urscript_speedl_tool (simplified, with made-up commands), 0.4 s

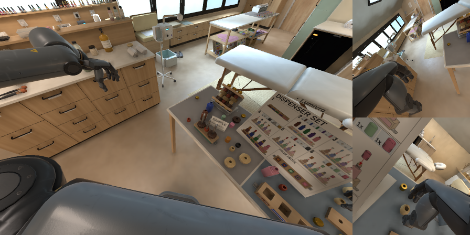R 737 618 20, 0 100 1, 84 0 54, 44, tips 17 17 123, 26 77 125, 6 77 124, -15 77 121. L -304 335 455, 0 100 0, -25 0 -97, 62, tips 16 -7 124, 27 -86 125, 6 -86 124, -16 -86 121. Base. Camera 1524, 0 79 61, 100 0 0

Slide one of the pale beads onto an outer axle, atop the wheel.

right: speedl(in_tool([0.003, 0.001, 0.052, 0.00, 0.00, 0.00]), a=5)
right: rq_move(138)
right: set_thumb([0.000, 0.000, 0.000])
right: set_index([0.000, 0.000, 0.000])
right: set_middle([0.000, 0.000, 0.000])
right: set_ring([0.000, 0.000, 0.000])
left: speedl(in_tool([0.000, 0.000, 0.000, 0.00, 0.00, 0.00]), a=5)
left: rq_move(88)
left: set_thumb([0.000, 0.000, 0.000])
left: set_index([0.000, 0.000, 0.000])
left: set_middle([0.000, 0.000, 0.000])
left: set_ring([0.000, 0.000, 0.000])
set_base([0.000, 0.000, 0.000])
